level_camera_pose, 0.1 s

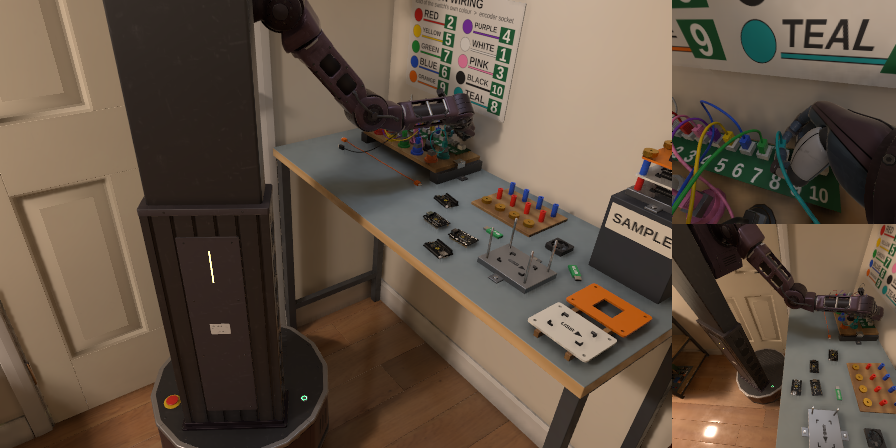R 342 571 1420, -34 77 55, 88 5 48, 3, tips 14 28 90, 15 48 92, 6 38 53, -8 37 46, -18 35 42. Base. Camera 1446, 0 53 85, 100 -1 0
R586643605466577555588505548003t500500500i500500500m500500500r500500500l500500500 B500500500

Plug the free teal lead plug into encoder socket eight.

R586643605466576555588504548000t501509496i501491495m500501499l500499501
